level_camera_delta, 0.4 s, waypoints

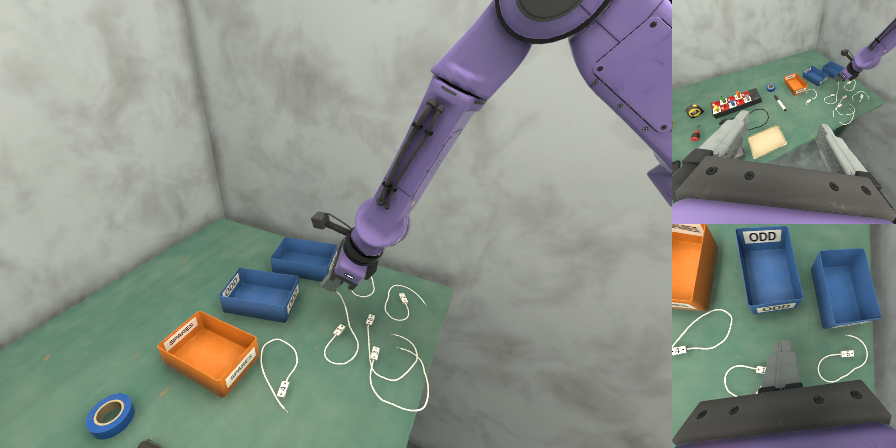R -10 445 513, -42 86 29, 24 -20 95, 0. L 39 138 -57, -53 52 67, 84 19 51, 94. Camera 540, 0 51 86, 100 0 0

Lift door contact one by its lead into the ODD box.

R509412478523536535500 L500500500
